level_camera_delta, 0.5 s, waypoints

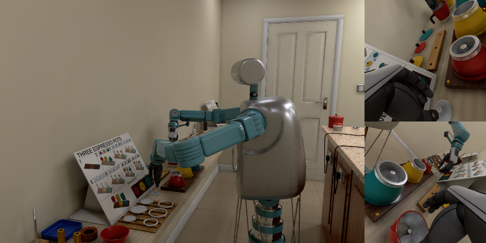R -52 448 1736, 0 100 0, -18 0 -98, 87, tips 15 -5 125, 24 98 126, 6 97 126. L -122 496 1315, 0 100 0, 46 0 -89, 22, tips 15 -28 124, 24 -65 125, 7 -66 125. Base. Camera 551, 0 16 99, 100 0 0

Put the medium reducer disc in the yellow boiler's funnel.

R500500500t500500500m500500500 L500518499499500501501t500500500i500500500m500499500 B500500500
